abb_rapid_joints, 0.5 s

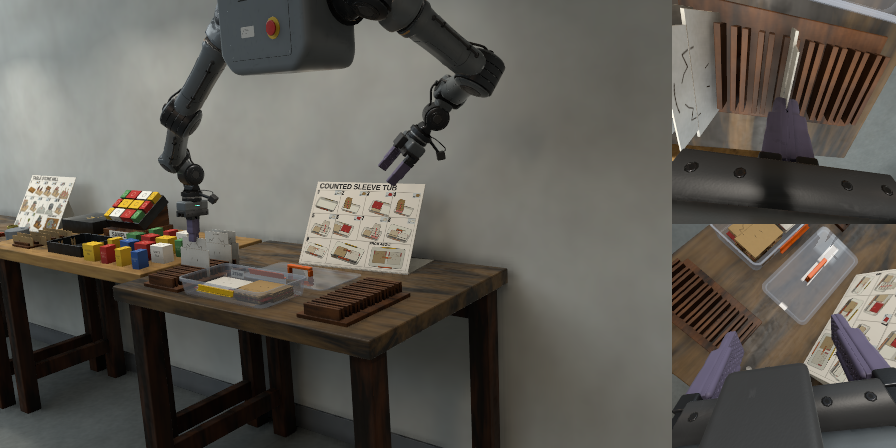R joints 55 15 -76 75 -70 8 -12, 389 71 1141, -39 56 -74, 53 79 32, 94. L joints -21 35 45 50 -59 -45 104, 100 684 936, -7 -1 -100, -99 -14 7, 0. Torso joints 748. Base. Camera -1108 -1337 1398, 66 73 -19, 73 -68 -6
T_ROB_R: MoveAbsJ [55.1,15.0,-76.5,74.5,-70.4,7.9,-12.4], vmax, fine, tool0;
T_ROB_R: g_MoveTo 94.0;
T_ROB_L: MoveAbsJ [-21.0,35.3,44.8,49.5,-59.1,-45.2,104.1], vmax, fine, tool0;
T_ROB_L: g_MoveTo 0.4;
Set_torso [747.6];
Set_base [0.0,0.0,0.0];

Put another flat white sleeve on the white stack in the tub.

T_ROB_R: MoveAbsJ [55.1,15.1,-76.5,74.6,-70.4,7.9,-12.4], vmax, fine, tool0;
T_ROB_L: MoveAbsJ [-30.4,30.8,52.4,71.2,-73.6,-45.8,108.4], vmax, fine, tool0;
